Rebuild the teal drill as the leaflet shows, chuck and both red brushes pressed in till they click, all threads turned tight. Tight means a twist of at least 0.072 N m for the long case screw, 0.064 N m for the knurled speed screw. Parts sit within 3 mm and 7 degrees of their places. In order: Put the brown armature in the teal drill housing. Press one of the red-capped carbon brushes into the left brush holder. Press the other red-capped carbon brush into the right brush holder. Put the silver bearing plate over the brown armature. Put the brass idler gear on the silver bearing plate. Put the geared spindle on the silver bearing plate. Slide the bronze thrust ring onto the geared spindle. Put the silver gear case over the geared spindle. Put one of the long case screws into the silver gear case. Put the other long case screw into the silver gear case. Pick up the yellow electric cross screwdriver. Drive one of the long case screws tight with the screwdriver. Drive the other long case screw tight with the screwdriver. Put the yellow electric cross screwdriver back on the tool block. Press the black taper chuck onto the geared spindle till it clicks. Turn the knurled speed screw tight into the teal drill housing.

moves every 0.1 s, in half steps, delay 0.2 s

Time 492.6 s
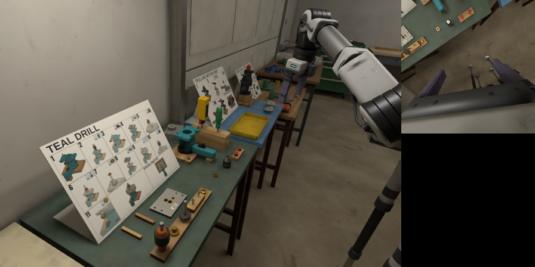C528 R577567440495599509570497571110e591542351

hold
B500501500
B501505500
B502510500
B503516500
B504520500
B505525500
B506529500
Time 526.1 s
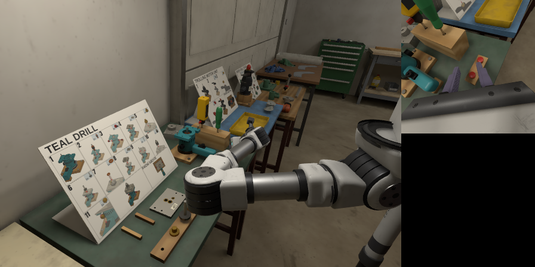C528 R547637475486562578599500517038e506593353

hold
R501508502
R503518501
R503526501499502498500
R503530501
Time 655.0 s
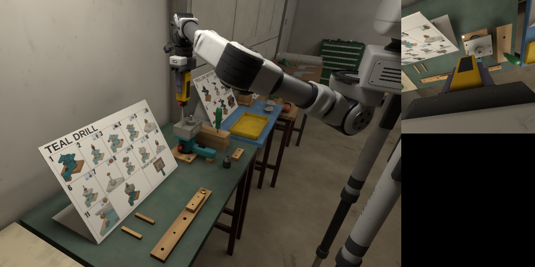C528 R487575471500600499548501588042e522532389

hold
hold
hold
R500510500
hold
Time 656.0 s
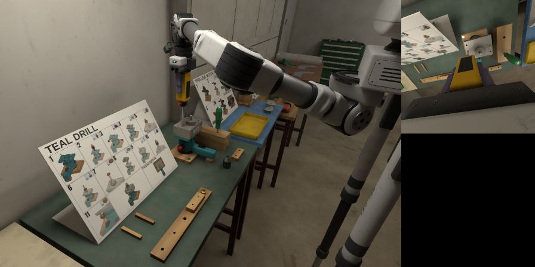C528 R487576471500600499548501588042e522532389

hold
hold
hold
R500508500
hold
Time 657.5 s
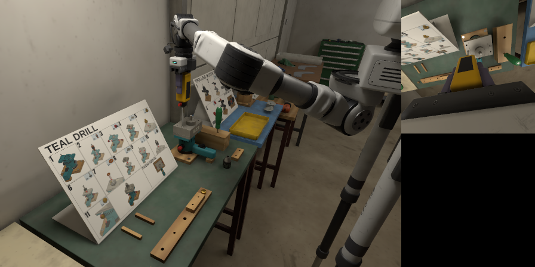C528 R487576471500600499548501588042e522533389

hold
hold
hold
hold
hold
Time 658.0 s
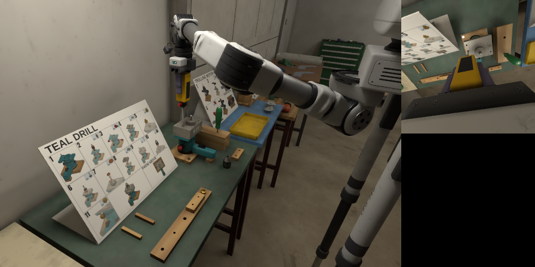C528 R487576471500600499548501588042e522533389

R500510500
hold
hold
hold
hold
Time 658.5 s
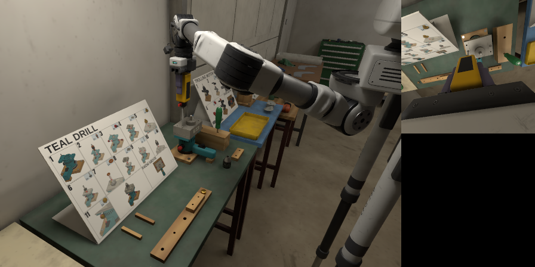C528 R487576471500600499548501588042e522533389

hold
hold
R500510500
hold
hold
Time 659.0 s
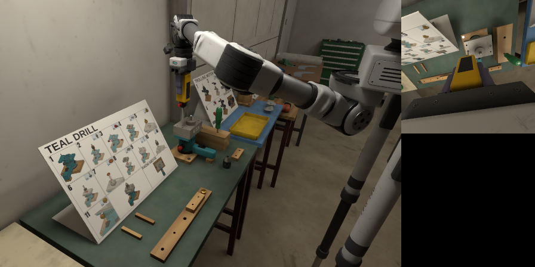C528 R487576471500600499548501588042e522533389

R498510501
hold
hold
R500510500502502499500
hold
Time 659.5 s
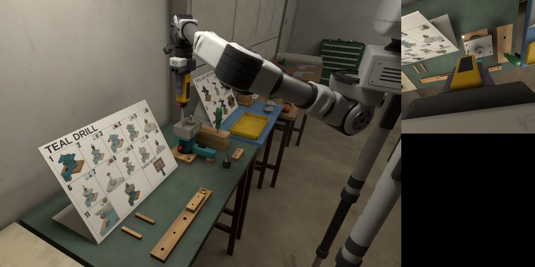C528 R487577471500600499548501588042e522533389

hold
hold
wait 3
R499500503
R501488504
R505466513
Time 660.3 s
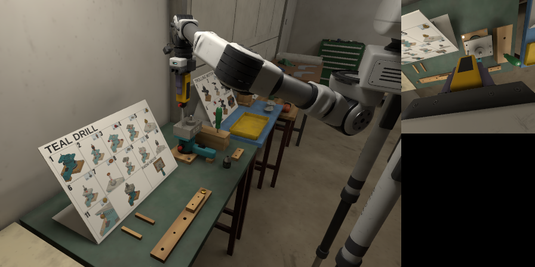C528 R487577471500600499547500588042e522533389

R515442526
R529424551503506501500
R540438568
R536492574500502500500
R530524570
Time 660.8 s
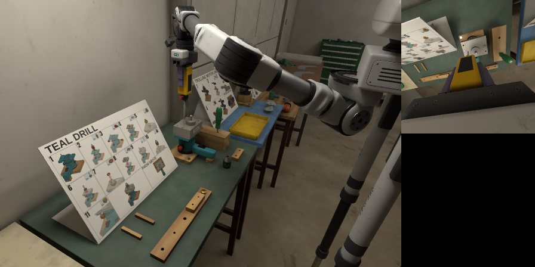C528 R490568476501600499549500587042e523529394

R525532548
R517526528502502499500
R506516510
hold
R500498500
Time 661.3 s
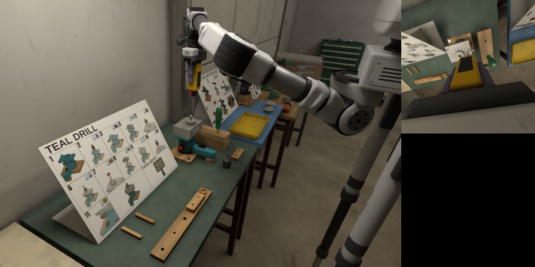C528 R497571491501600499550500587042e522529405

R502496499
hold
hold
hold
R499496498
R499494498
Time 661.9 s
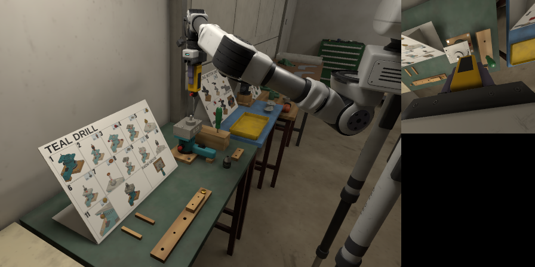C528 R497572491501600500550500586042e521530405

R501498497
R502506499
R500510500
R500510500
R500510500
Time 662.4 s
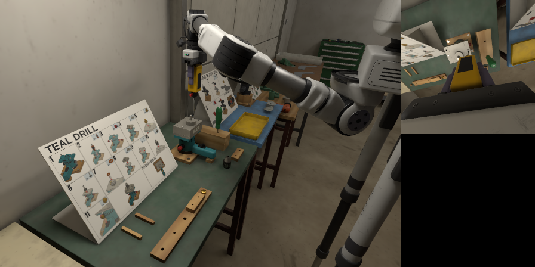C528 R497573491501600500550500586042e521530405

R500510500
R502508499
hold
R500498500
hold
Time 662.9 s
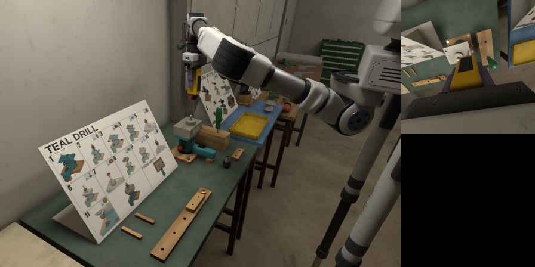C528 R497575491500600500550500586042e521531404

hold
hold
hold
hold
R500500500
R502504499
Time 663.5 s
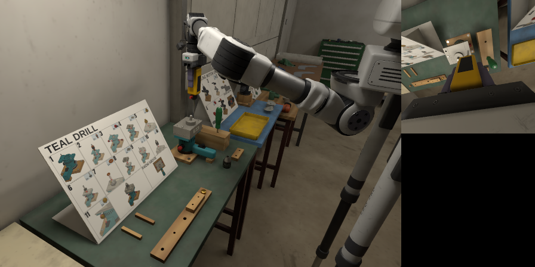C528 R497575491501600500550500586042e521531405

R502506499
R500508500
hold
R500510500
hold
hold
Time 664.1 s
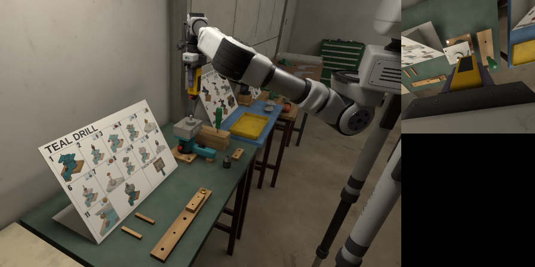C528 R497575491501600500550500586042e521531404

hold
hold
hold
hold
hold
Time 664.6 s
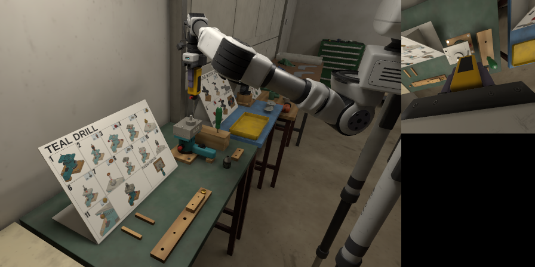C528 R497575491500600500550500586042e521531404

hold
hold
R500510500
hold
hold
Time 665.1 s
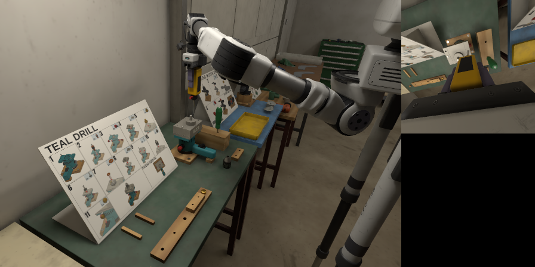C528 R497576491501600500550500586042e521531404

hold
hold
hold
hold
hold
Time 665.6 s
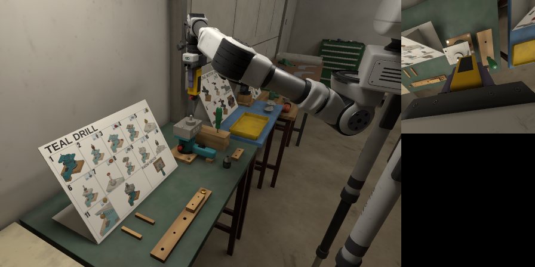C528 R497576491500600500550500586042e521531404

hold
R500510500
hold
hold
hold
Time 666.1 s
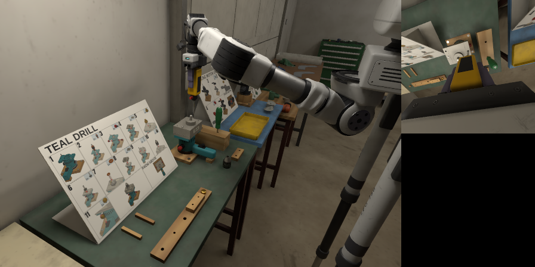C528 R497576491500600500550500586042e521531404

hold
hold
hold
hold
R500510500
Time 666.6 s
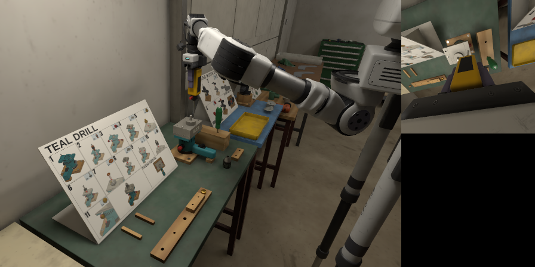C528 R497576491500600500550500586042e521531404

hold
hold
hold
hold
hold
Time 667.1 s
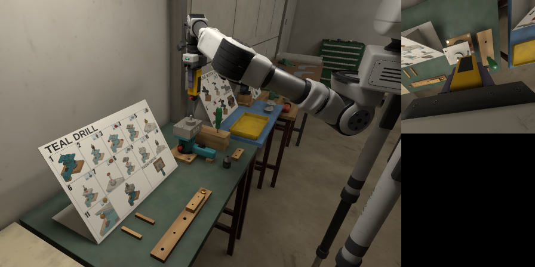C528 R497576491500600500550500586042e521532404

hold
R500510500
hold
hold
hold
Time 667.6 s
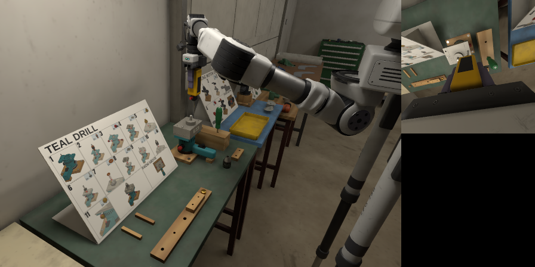C528 R497576491500600500550500586042e521532404

hold
hold
R500510500
hold
R500508500499500498500
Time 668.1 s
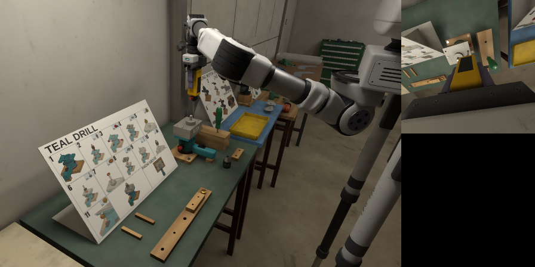C528 R497577491501600500550500586042e521532404

hold
R500510500
hold
hold
hold
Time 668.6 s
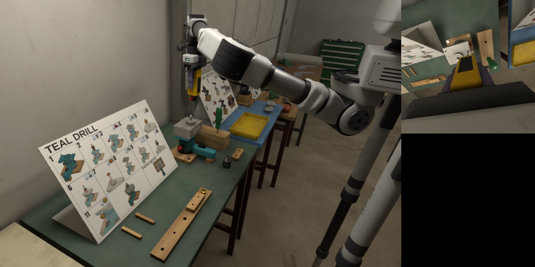C528 R497577491501600500549500587042e521532404

hold
hold
hold
R500508500
hold
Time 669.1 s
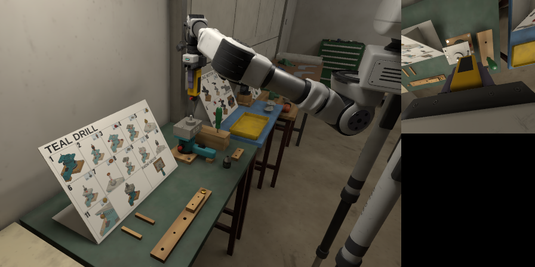C528 R497577491501600500548500588042e521532404

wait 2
R502502499
R503492501
R505480507
R511472517
R523480536
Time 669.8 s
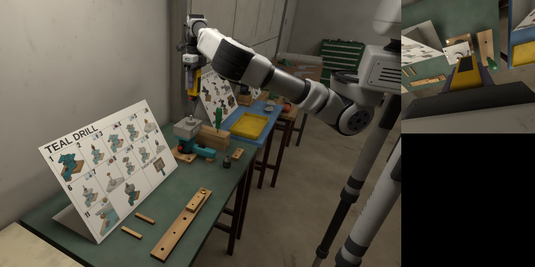C528 R497577491501600500549500587042e521532404

R535496555504504499500
R544522573
R541558572
R528572555
R527564547
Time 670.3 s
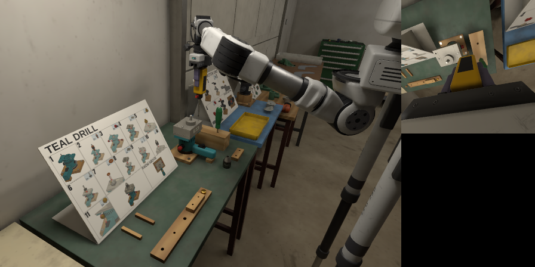C528 R504580503501600499551501586042e521531414

R522546534
R513532523
R504516509
R501504502
hold
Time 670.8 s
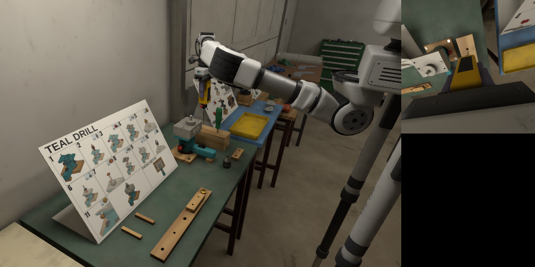C528 R510594512501600499550500586042e520539422

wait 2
R497498499
R495500498
R493504498
R496508500
R500508500
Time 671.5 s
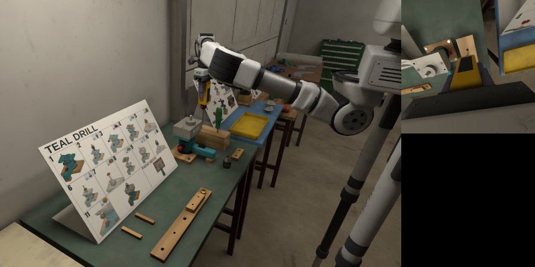C528 R509594512501600499550500586042e520539422

R500508500
R500508500
R500510500
R500510500
R500510500
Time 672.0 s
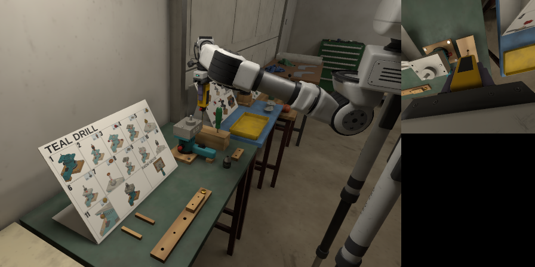C528 R508597512502600499550500586042e519541422

R500510500
R500510500
R502508499
R502508499
R500510500
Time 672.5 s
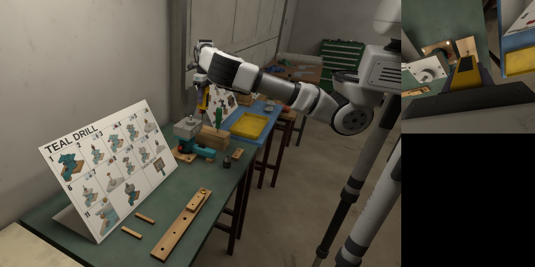C528 R508600512501600499550500586042e519542422

R500510500
R500510500
R502508499
R502508499
R500508500
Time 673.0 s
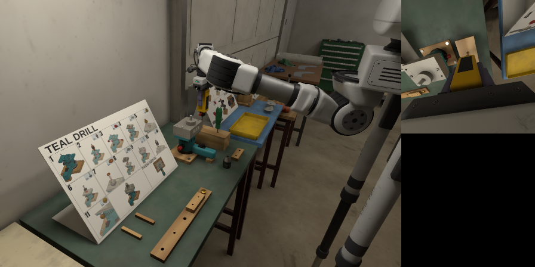C528 R508603512501600499550500586042e519543422

R500510500
R500510500
R502510499
R502510499
R500510500
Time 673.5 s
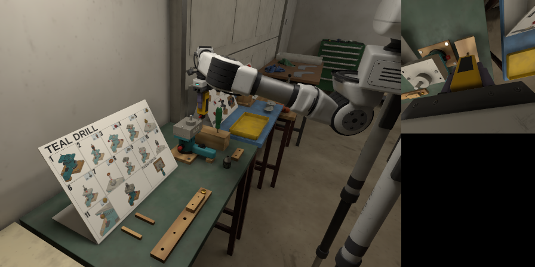C528 R508606512501600499550500586042e518545422

R500510500
R500508500
R502508499
R502508499
R500510500
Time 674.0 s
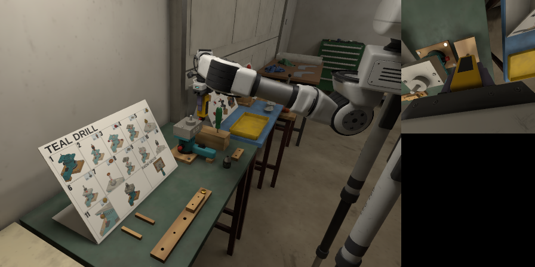C528 R508610512501600499550500586042e518546422

R500510500
R500510500
R502510499
R502508499
hold
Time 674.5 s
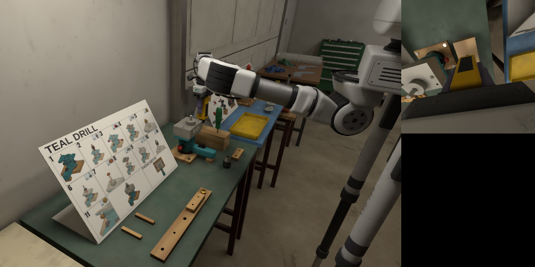C528 R508613512501600499550500586042e518548422

hold
R500502500500500500522
hold
hold
hold
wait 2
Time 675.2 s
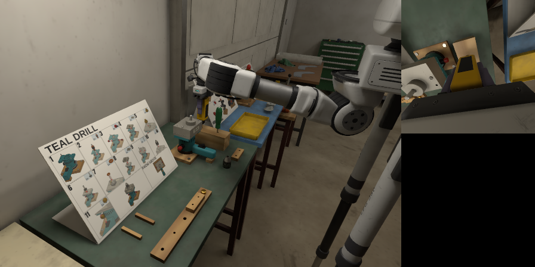C528 R508613512501600499550500586048e518548422

R500500500
hold
R500496500
R500488500
R500476500
R500462500
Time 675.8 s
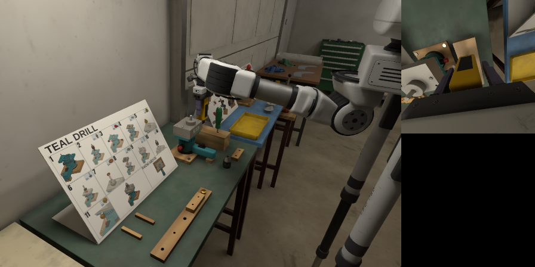C528 R508613512501600499550500586064e518548422

R499450498
R500444500
R501442497
R504440494500504500500
R508446482505510502500
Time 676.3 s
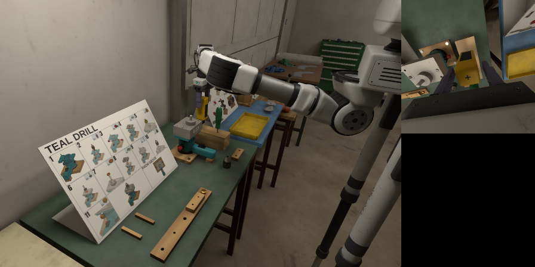C528 R508603512501600500550500586064e519543422

R517456466509518505500
R524470452514524507497
R530490441516528509500
R533510436516530509500
R533524436514532507500
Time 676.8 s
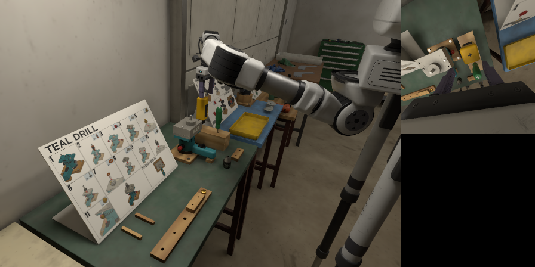C528 R512590505497600506561497580064e519536411

R531534438514532507500e503536404
R532540440516532507500
R530544441516530509500
R529548443516530509497
R529552448516532509500
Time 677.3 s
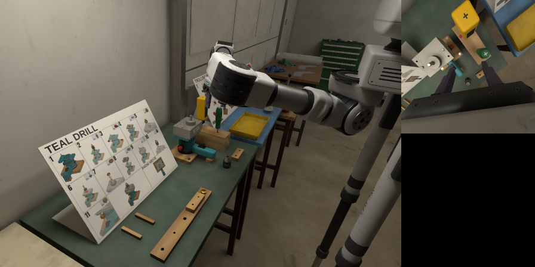C528 R520597488494597522581492558061e520543384

R528554450516532509500
R528556450516532509496
R526558451516530507500
R525560456514530507500
R524562458514532509500
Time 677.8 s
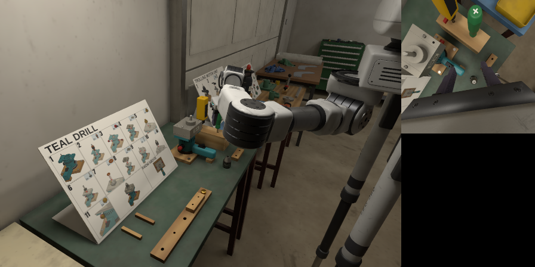C528 R528610474494592539595493531057e527558360

R523566461516530509500
R522568463514526507500
R519562471510520505500
R513548480505512502500
R507530486503506501500
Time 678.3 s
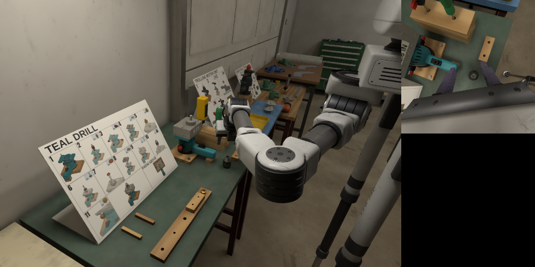C528 R534628463500585552600498503057e542574342

hold
R499504498
hold
R500500500
hold
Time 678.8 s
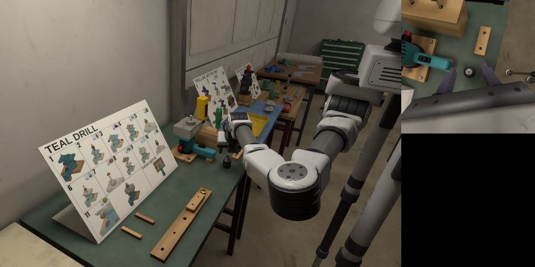C528 R536635459502584555600500497057e547578338

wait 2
R500508500
R498518501
R498530501
R497540499499500503500
R499544498
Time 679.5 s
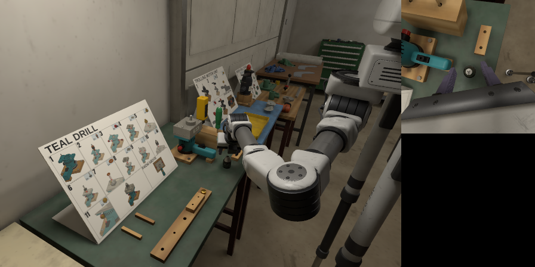C528 R536636459502584554600499497057e547579338

R500540500
R500528500
R500518500
R500510500
hold
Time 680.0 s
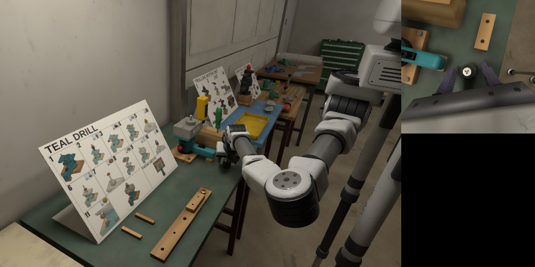C528 R535646459501584554600501497057e548584339

hold
R499500498500500500460
R499500498500500500460
R500500500500500500460
R500500500500500500460
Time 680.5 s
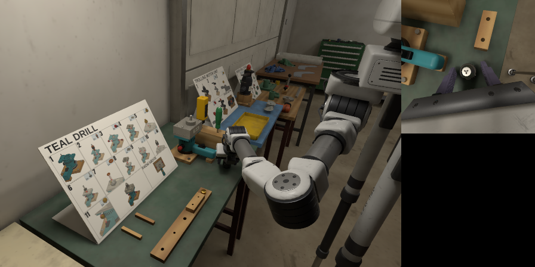C528 R535648459501584554600501497056e548585339

R500500500500500500464
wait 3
R500490500
R498476501500496500500
R493454503500490500500
R487432505500484500500
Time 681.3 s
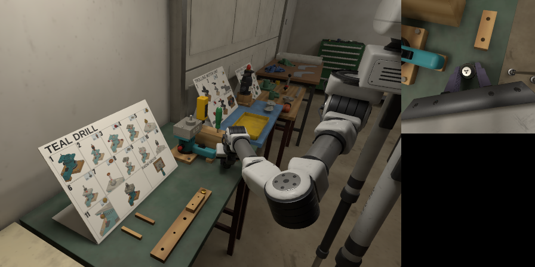C528 R535647459501584554600501497033e548584339

R480414510502476499500
R473404513500470500500
R466404518500468500500
R461406520501466502500e466466524
R453410523501466502500
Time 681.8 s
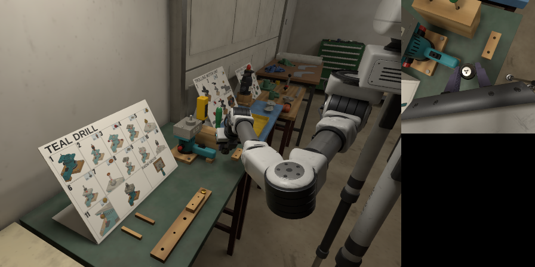C528 R531629461492584553599500515033e545577340

R448412525500468500500
R441418530500468500500
R435424532500466500500
R428436535501466502500
R425448538501468502500
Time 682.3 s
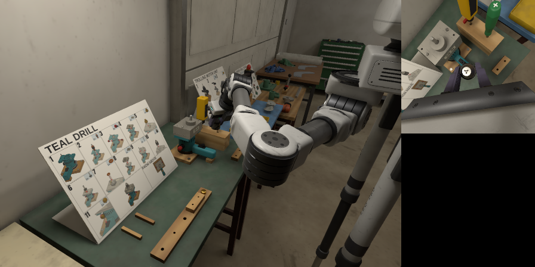C528 R518605468476584548590500544033e534565349

R423472539501470502500
R427492538501476502500
R446508528500484500500
R465514516500492500500
R483512507
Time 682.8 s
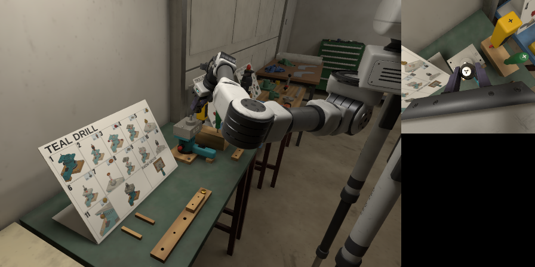C528 R499594478463584540574501567033e525556365

hold
hold
hold
hold
R502502499
R502506499
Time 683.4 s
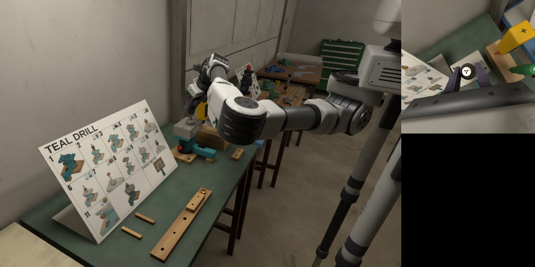C528 R494596481462584538572501570033e523557368

R502510499
R500510500
R500510500
R500510500
R502510499
